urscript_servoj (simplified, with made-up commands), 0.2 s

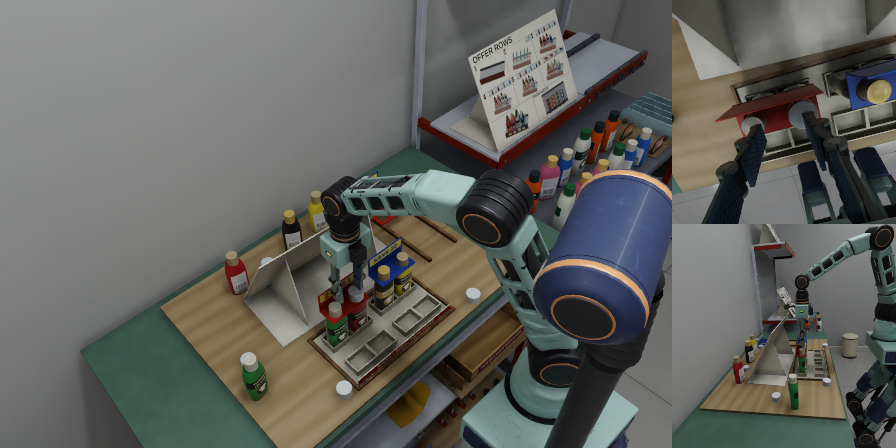R joints -41 21 -30 104 12 58 6, 473 130 192, 0 0 -100, 0 -100 0, 48. Torso joints 374. Base. Camera -199 662 1239, 57 -43 -70, -65 -76 -6
servoj([-0.7156, 0.3597, -0.5245, 1.8123, 0.2084, 1.0197, 0.1123])
rq_move(167)
set_torso([0.374])
set_base([0.000, 0.000, 0.0000])

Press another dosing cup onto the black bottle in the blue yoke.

servoj([-0.7926, 0.3679, -0.5024, 1.7713, 0.2015, 1.0402, 0.2468])
rq_move(158)
